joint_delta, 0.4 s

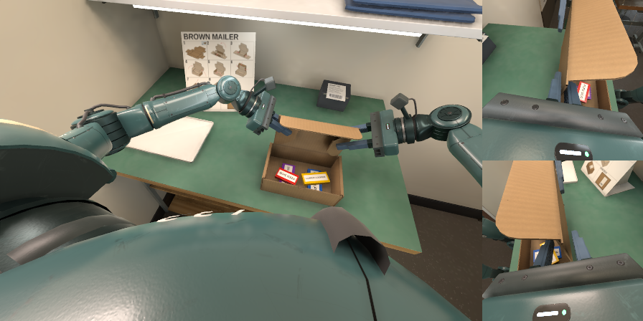R joints 59 31 -59 66 114 -71 -87, 552 -76 166, -6 83 -56, 97 18 16, 35. L joints 49 41 -57 88 104 -49 -66, 532 75 163, 20 -82 -53, -98 -13 -18, 8. Torso joints 449. Base. Head 24 53. Camera 97 30 568, 54 24 -80, 41 -91 0

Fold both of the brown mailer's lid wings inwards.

R497473506480504503494473 L498499501500502501497497 B500500500
